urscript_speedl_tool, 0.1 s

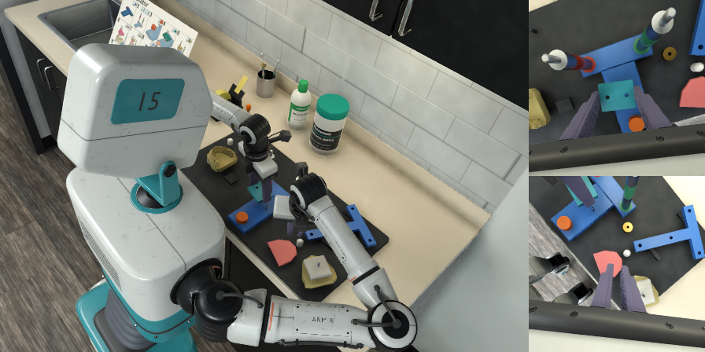R 161 934 697, 4 95 31, 100 -1 -9, 14. L 74 992 879, 13 99 9, 54 1 -84, 62. Base. Camera 1073, 6 73 69, 100 -9 0

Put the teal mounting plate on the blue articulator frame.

speedl(in_tool([0.000, 0.000, 0.000, 0.00, 0.00, 0.00]), a=5) # right
rq_move(228) # right
speedl(in_tool([-0.010, 0.052, 0.030, 0.09, 0.05, -0.56]), a=5) # left
rq_move(144) # left
set_base([0.000, 0.000, 0.00])
